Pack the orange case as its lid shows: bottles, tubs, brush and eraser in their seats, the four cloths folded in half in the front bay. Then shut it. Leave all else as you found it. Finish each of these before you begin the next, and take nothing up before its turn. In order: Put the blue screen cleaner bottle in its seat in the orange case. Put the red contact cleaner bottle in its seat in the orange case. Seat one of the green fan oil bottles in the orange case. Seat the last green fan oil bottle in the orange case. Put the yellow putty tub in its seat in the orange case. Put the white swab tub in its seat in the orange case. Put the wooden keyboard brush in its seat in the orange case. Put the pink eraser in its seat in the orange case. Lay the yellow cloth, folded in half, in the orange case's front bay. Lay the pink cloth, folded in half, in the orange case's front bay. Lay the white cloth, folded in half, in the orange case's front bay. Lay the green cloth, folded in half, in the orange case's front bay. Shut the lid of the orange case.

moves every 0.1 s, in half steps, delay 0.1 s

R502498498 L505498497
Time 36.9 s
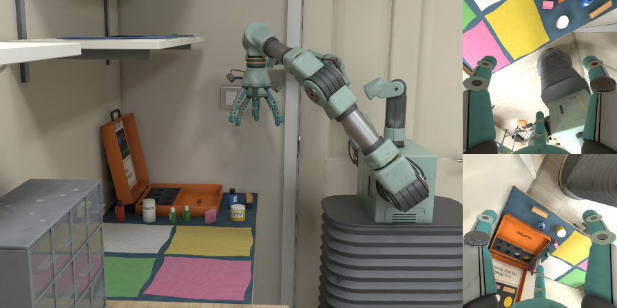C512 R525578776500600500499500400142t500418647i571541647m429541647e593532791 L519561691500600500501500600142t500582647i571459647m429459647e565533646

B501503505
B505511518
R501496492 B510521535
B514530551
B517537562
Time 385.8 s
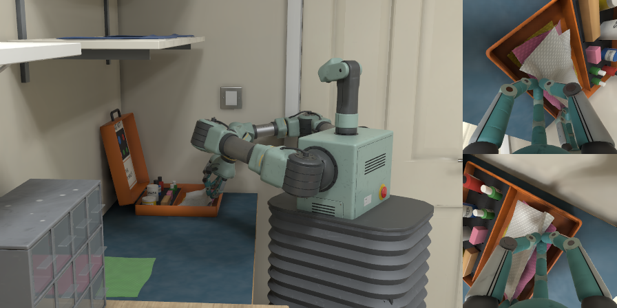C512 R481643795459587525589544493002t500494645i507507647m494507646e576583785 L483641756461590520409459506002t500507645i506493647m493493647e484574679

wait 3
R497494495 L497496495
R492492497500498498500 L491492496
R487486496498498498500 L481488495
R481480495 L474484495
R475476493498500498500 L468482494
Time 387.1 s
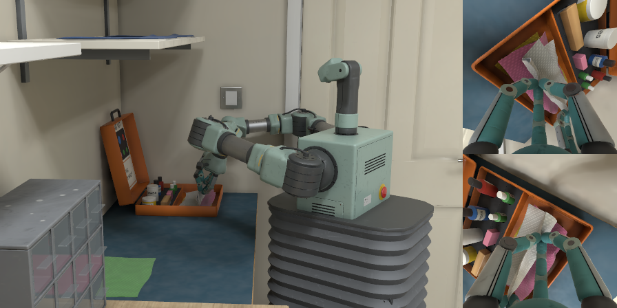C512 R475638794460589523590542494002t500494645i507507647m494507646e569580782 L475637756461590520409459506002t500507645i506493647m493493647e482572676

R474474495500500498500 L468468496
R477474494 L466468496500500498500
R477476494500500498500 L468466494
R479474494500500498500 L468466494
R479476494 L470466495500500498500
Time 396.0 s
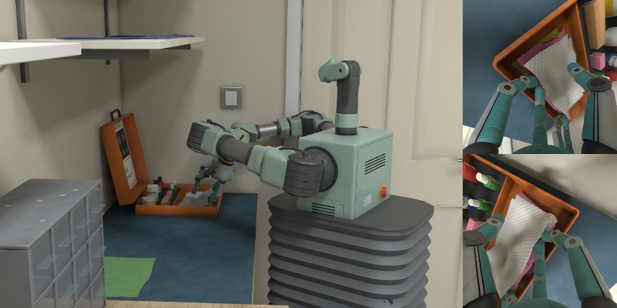C512 R485643791460588523590543495047t500429647i510506647m490506646e578583786 L482643753463591520408461506042t500564649i510494647m490495647e481575676

hold
hold
R501492496 L503492496
R503486496500502498500 L503486496500500498500
R503476496501502496500 L505476497501500496500
R503468496499500494500 L503468494499500494500
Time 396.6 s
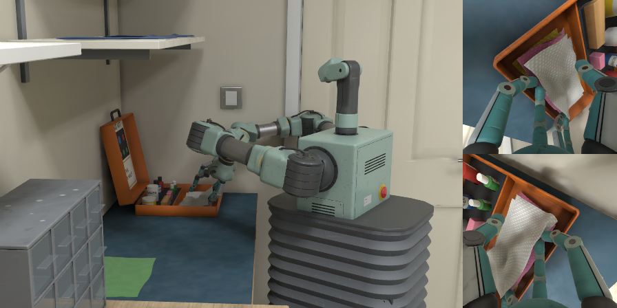C512 R485642791460589523590542494047t500429647i510506647m490506646e578582786 L482642753463591520408461506047t500570647i510494647m490495647e481574675

R501462496499500492500 L501462494499500492500
R499458496500500490500 L499458496499500492500
R496456497500500488500 L497456495500500490500
R492456497499500486500 L494456497500500488500
R490454498499500484500 L491454496500500488500
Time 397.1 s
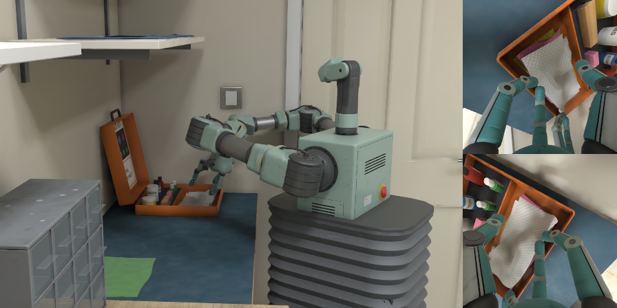C512 R485636791465591523593537494047t500429647i510506647m490506646e576577785 L482636752468593519406466506047t500570647i510494647m490495647e481571674

R490454498499500484500 L490454498500500488500
R490456498501500484500 L489456496500500488500
R490458498500502486500 L491460496500500488500
R492466499500502488500 L492468497500500490500
R494474497500500490500 L494474497
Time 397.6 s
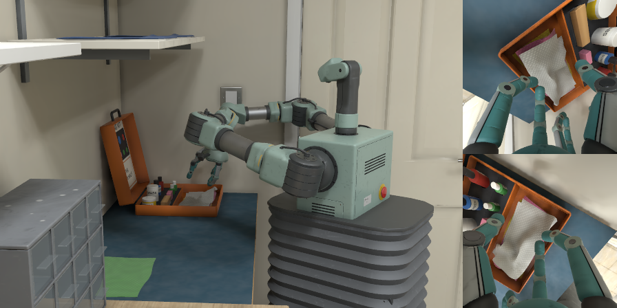C512 R483628792475594523596527494047t500429647i510506647m490505646e568570780 L480628752476595519404474506047t500570647i510494647m490495647e480567672

R496484497
L498490498500500498500
L501496496
hold
hold
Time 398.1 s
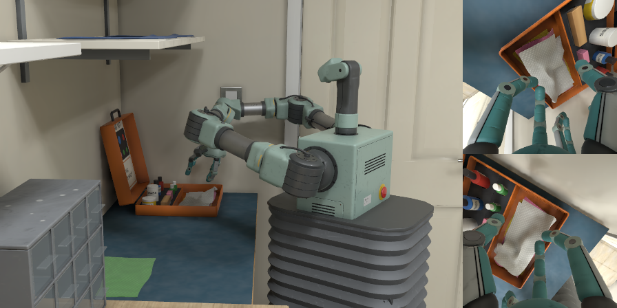C512 R482625792480595522597522494047t500429647i510506647m490505646e565567777 L480625752479596519403478506047t500570647i510494647m490495647e480566671

hold
R502496488500504500500 L498498489498502500500
R504496478498506498500 L493498481498506498500
R504496464495512495500 L486496465495512495500
R505496450493516495500 L480496454495518493500
R505496438491522492500 L474496442493522493500
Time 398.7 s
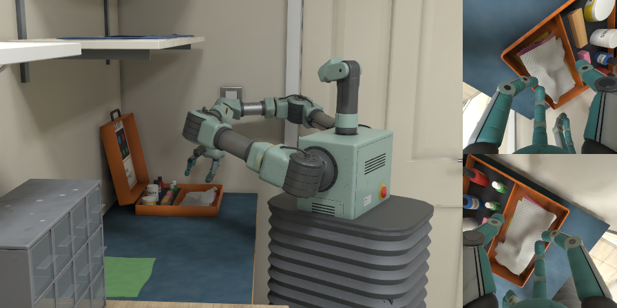C512 R482625790481596522597521490047t500429647i510506647m490505646e564567777 L479625750481596518403479509047t500570647i510494647m490495647e478566669

R508498430489524492500 L473498436491524492500
R509498426489526492500 L471498434489524492500
R509498426487526492500 L471498434489526492500
R507496426487526492500 L471496436489526492500
R507496424487526494500 L473496436487526492500
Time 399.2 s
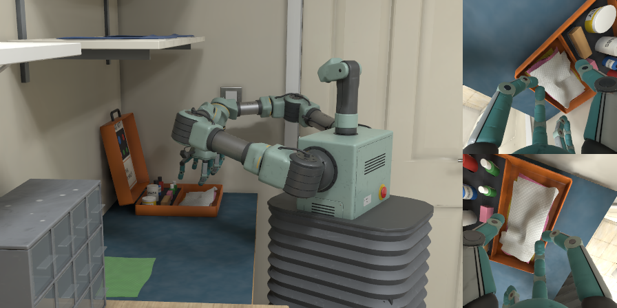C512 R484625775490598516595514471047t500429647i510506647m490505646e559565773 L472625737489598514405486528047t500570647i510494647m490495647e470565657

R507498424487526494500 L472496438487526492500
R507498424487526494500 L472496438487526494500
R508498422487526494500 L472498438487526494500
R506498422487526496500 L472498440487526494500
R507498424487526496500 L476498443489526494500
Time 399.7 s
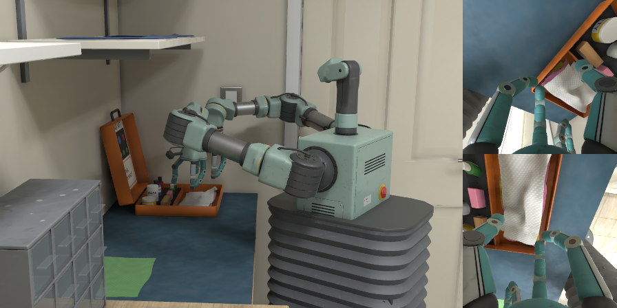C512 R485625761496599509589507455047t500429647i510506647m490505646e556564770 L467625726496600508411493545047t500570647i510494647m490495647e467564650

R506498432487524496500 L479498447489524496500
R506496446488520498500 L483496458491520496500
R505498458492514499500 L489496470492514499500
R505498474 L493496482496508499500
R504498487498504500500
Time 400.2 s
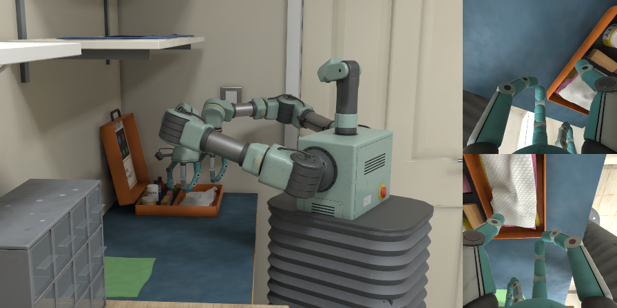C512 R485625748500600501581501441047t500429647i510506647m490505646e553566769 L462625716500600501419500558047t500570647i510494647m490495647e465562645

L501498496
R502498498
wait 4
L504498499
R502498500 L504498501
hold
hold
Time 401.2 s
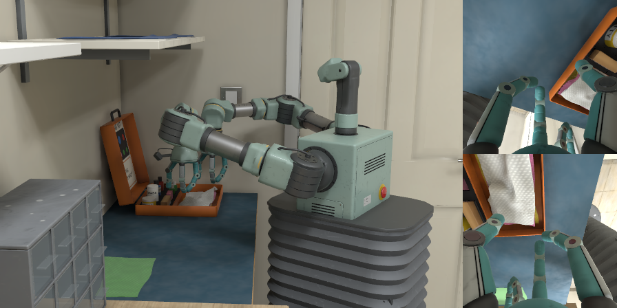C512 R486625746500600500580500440047t500429647i510506647m490505646e553566768 L462625715500600500420500560047t500570647i510494647m490495647e465562644

L502498498
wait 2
B499501504
B497506517
B494511535
R500496490 B491516551
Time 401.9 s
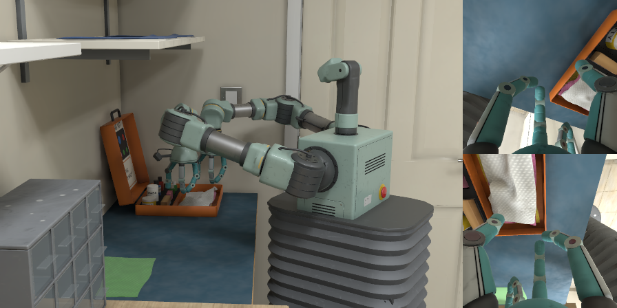C512 R484625745500600500581500441047t500429647i510506647m490505646e551566767 L461625713500600499419500558047t500570647i510494647m490495647e465562641

B489519561
B488521565
B489520562
B490517554
B493513540
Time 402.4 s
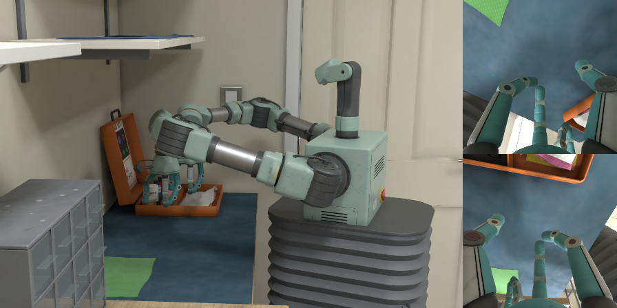C512 R466625708500600501591500460047t500429647i510506647m490505646e526566745 L450625672500600500408500540047t500570647i510494647m490495647e469562604

B496507522
B499504511
B501507518
B502513535
B502519551
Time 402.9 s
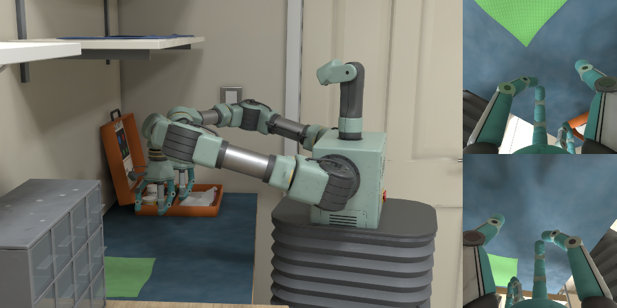C512 R460625693500600500595500469047t500429647i510506647m490505646e516566734 L448625655500600499405500531047t500570647i510494647m490495647e473562588

B501524561
B501526565
B501524561
B502520552
B501514537
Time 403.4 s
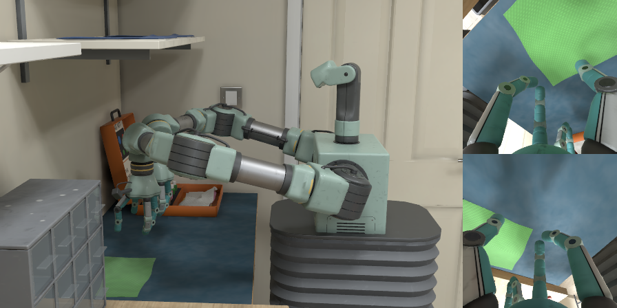C512 R447625651500600501599500490047t500429647i510506647m490505646e493566705 L443625612500600500400500509047t500570647i510494647m490495647e482562553

B500507520
hold
hold
hold
hold
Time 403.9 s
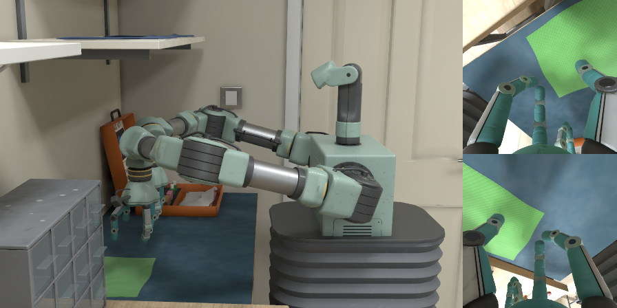C512 R445625639500600500600500497047t500429647i510506647m490505646e487566696 L444625600500600500400500503047t500570647i510494647m490495647e486562543

hold
hold
hold
hold
R498500500 L498500500
